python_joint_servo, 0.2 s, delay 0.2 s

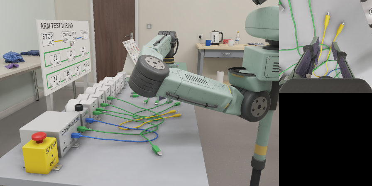R joints -31 105 65 126 -117 -100 26, 503 -202 89, 0 0 -100, -80 60 0, 30. Torso joints 577. Base. Camera 461 804 398, 15 -95 -28, -99 -15 0
arm.servo_j([-0.539, 1.838, 1.136, 2.194, -2.048, -1.751, 0.452])
arm.gripper.move(0.030)
torso.move(0.577)
base.move(0.000, 0.000, 0.000)

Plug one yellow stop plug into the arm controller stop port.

arm.servo_j([-0.421, 1.813, 1.171, 2.220, -2.013, -1.728, 0.526])
